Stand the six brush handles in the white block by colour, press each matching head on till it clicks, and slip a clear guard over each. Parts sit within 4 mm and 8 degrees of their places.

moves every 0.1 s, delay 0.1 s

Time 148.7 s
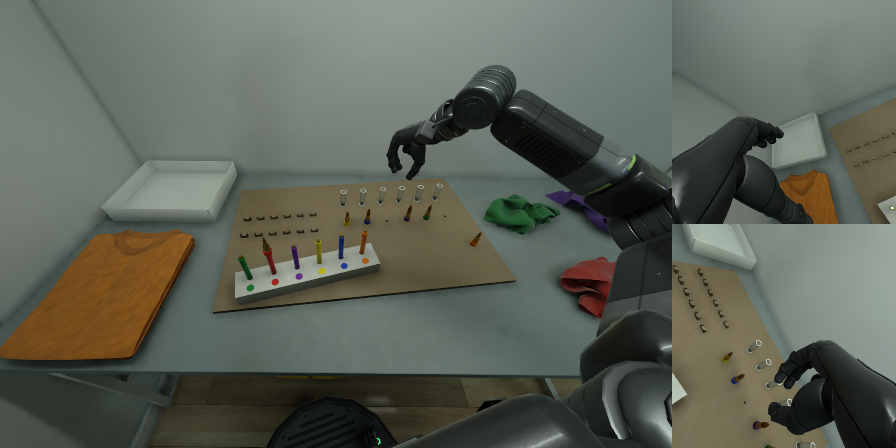C547 R546587376505600508441497581024t515527624i524566625m506567625r490540566l479539559e616561306 L429504343500600500529500404096t515512623i521394624m504394625r487393622l472396602e409516278 E483544

R543531522501512500500
R542532521501512499500
R540534520501511500500
R538536518501510500500
R533539515500509500500
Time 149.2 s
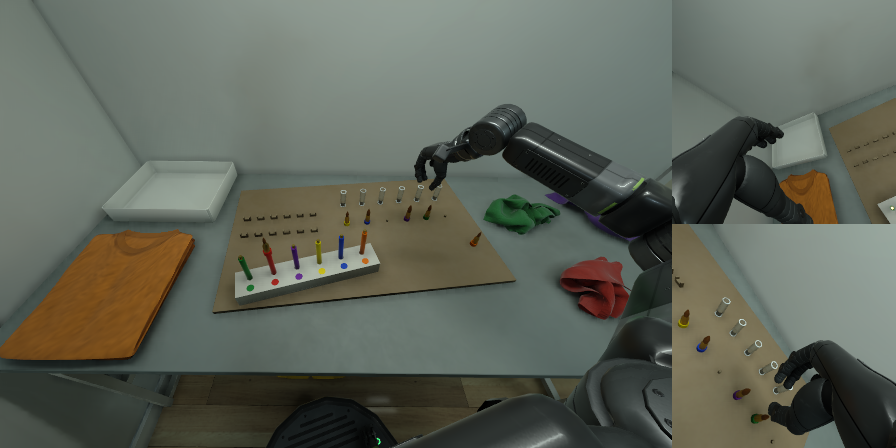C547 R568603388507599508459496591024t515527624i524566625m506567625r490540566l479539559e621564299 L429504343500600500529500404096t515512623i521394624m504394625r487393622l472396602e409516278 E483544

R526539512500507499500
R515531507
R507521503501501500500
R501509500
hold
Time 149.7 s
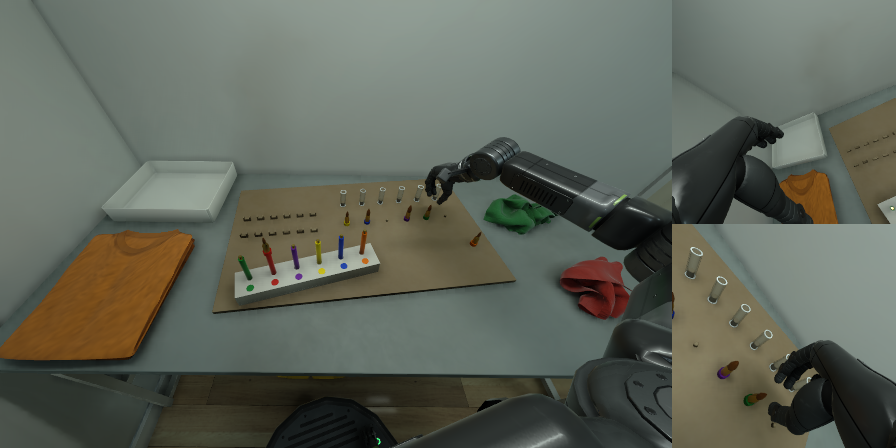C547 R580621393508599507468496595024t515527624i524566625m506567625r490540566l479539559e621568298 L429504343500600500529500404096t515512623i521394624m504394625r487393622l472396602e409516277 E483544

hold
hold
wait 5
R499502499
R498508499
R497517499501500501500e499503501
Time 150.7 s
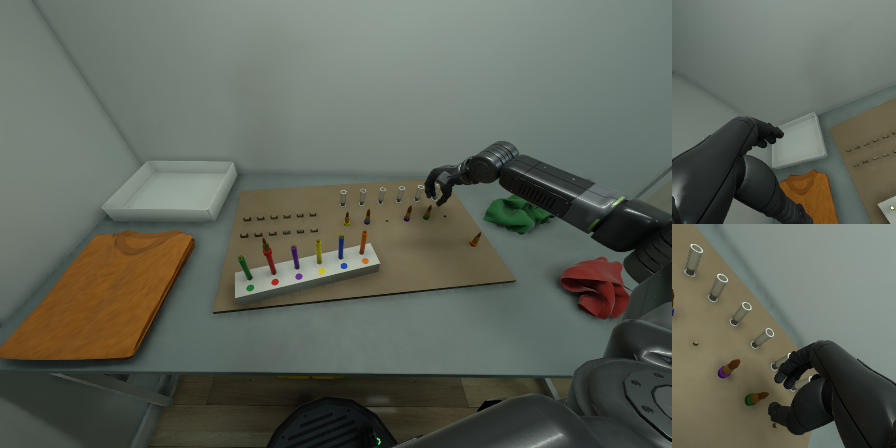C547 R580622394508599507468496595024t515527624i524566625m506567625r490540566l479539559e621568298 L429504343500600500529500404096t515512623i521394624m504394625r487393622l472396602e409516278 E483544

R497523499e498504502
R498525499e497505503
R498524499
R499520499
R499514499
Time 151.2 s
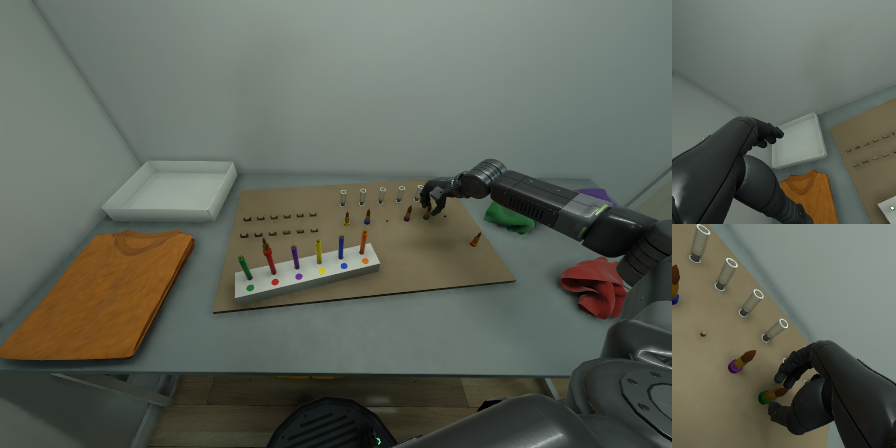C547 R579633394507599508468495595024t515527624i524566625m506567625r490540566l479539559e620570299 L429504343500600500529500404096t515512623i521394624m504394625r487393622l472396602e409516278 E483544

R500506499
hold
hold
R499499499t500503500i500498500m500497500
R499500499t500505500i500496500m500495500
Rt500505500m500495500
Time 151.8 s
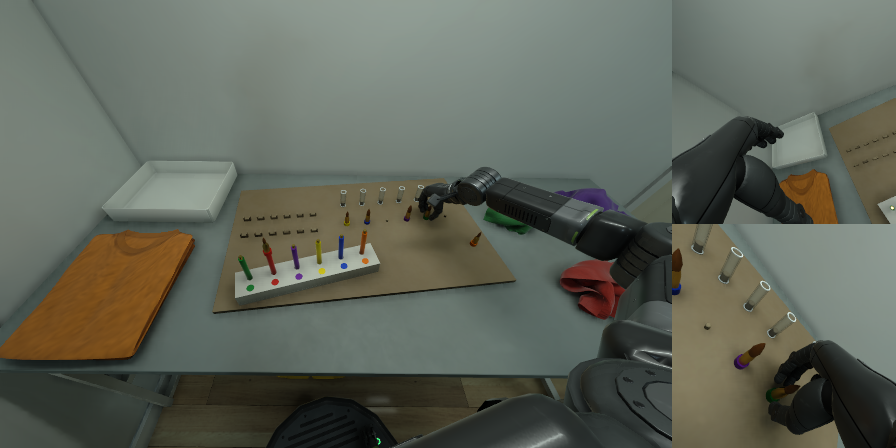C547 R579637394507599508468495594021t515529624i524565625m506565625r490540566l479539559e620572300 L429504343500600500529500404096t515512623i521394624m504394625r487393622l472396602e409516278 E483544

Rt500505500i500496500m500495500
Rt500504500i500496500m500495500
Rt500504500i500496500m500495500
Rt500505500i500496500m500494500
Rt500500499i500496500m500500499
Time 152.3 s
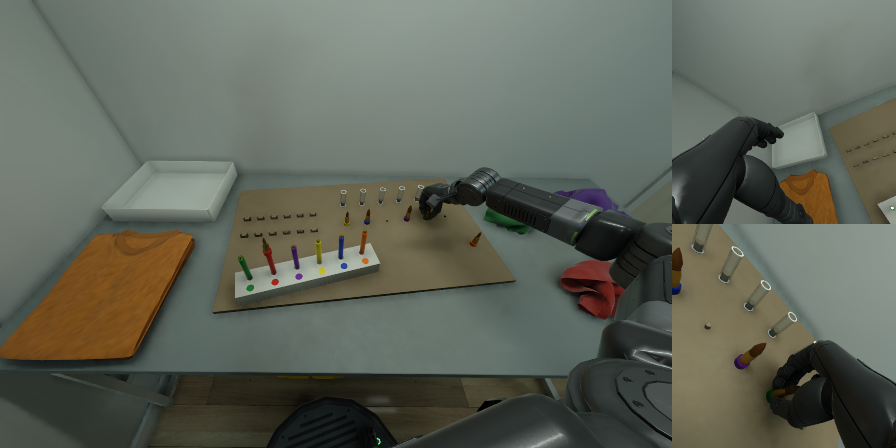C547 R579638394507599508468495594009t515535625i524559625m506559626r490540566l479539559e619572300 L429504343500600500529500404096t515512623i521394624m504394625r487393622l472396602e409516278 E483544

Rt500499499i500496500
Ri500495500
Rt500506499i500500499m500496499
R500497498t500510498i499498499m500494499r500500498l500500498
R500491498t501510498r500500497
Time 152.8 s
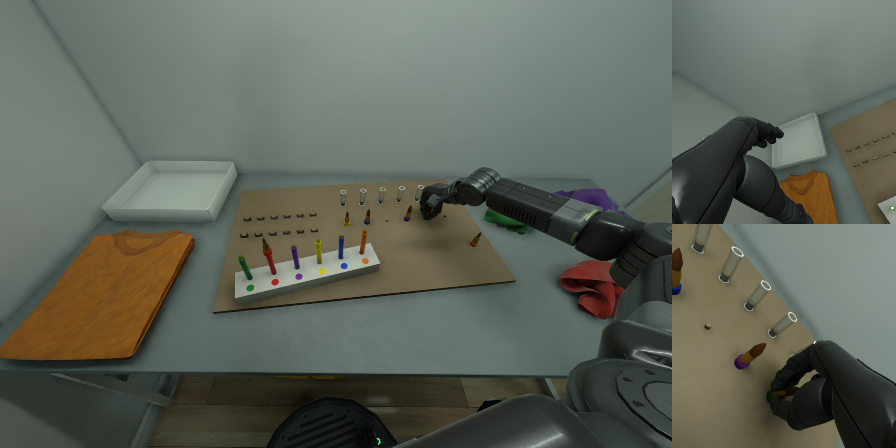C547 R579638394507599508468495594007t515535624i524555625m506558625r490540566l479539559e619572300 L429504343500600500529500404096t515512623i521394624m504394625r487393622l472396602e409516277 E483544

R499482498i499496499m500494498l501500497
R494470497t500507498i499496498r500500497
R487460493500499500500r500500497l501501498
R476455488500498500500m499494497l500500498
R468457483500496500500i499497499r500500497l500500498
